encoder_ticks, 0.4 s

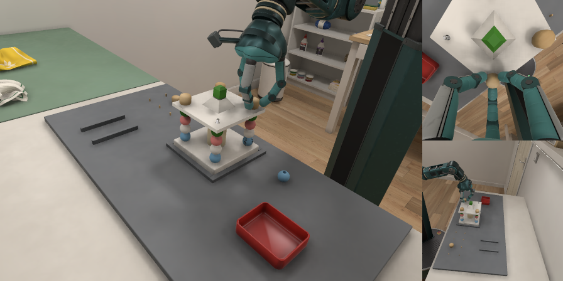R joints -43 0 110 11 -71 164, 330 259 156, 0 0 -100, -52 -86 0, 24, tips 0 -21 153, 17 10 153, -17 10 153. Torso joints 836. Base. Camera 425 835 429, -1 -83 -56, -100 -2 5
1558,2045,3304,2168,1235,3918,24,0,-21,153,17,10,153,-17,10,153,836,0,0,2048

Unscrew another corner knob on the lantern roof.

1591,2054,3293,2278,1194,3749,5,0,-10,147,3,2,145,-3,2,145,836,0,0,2048
